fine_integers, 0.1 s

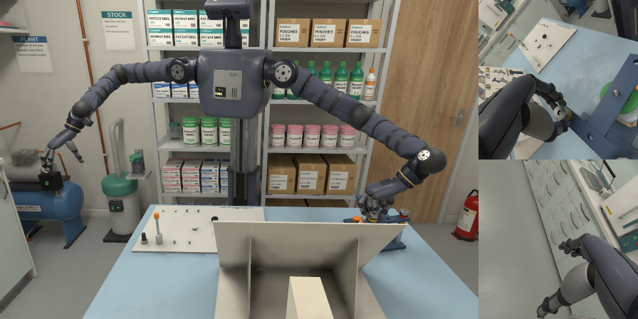R 475 -540 186, 0 0 -100, 91 -42 0, 96, tips 15 -12 123, 21 106 124, 4 106 125, -13 107 122, -28 104 102. L 362 584 141, 0 -1 -100, -6 100 -1, 19, tips 16 -30 124, 24 -63 125, 7 -65 125, -10 -42 56, -22 -42 51. Base. Camera 1218 436 615, -88 -30 -37, -33 94 1
47465,-54031,18571,26478,16848,5,9600,1496,-1199,12308,2111,10566,12423,396,10620,12530,-1254,10670,12162,-2815,10437,10222,36223,58371,14133,-895,31396,-92,1898,1614,-2958,12380,2440,-6252,12486,662,-6461,12468,-1044,-4205,5618,-2186,-4159,5125,0,0,0

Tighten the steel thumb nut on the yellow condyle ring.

47492,-54078,18534,26485,16852,12,9600,1493,-1193,12310,2112,10562,12425,393,10616,12531,-1256,10666,12164,-2816,10434,10224,36316,58227,14211,-895,31426,-112,430,1512,-4607,11872,2291,-5548,12269,638,-5720,12180,-1066,-4230,5583,-2145,-4156,5124,5,12,1
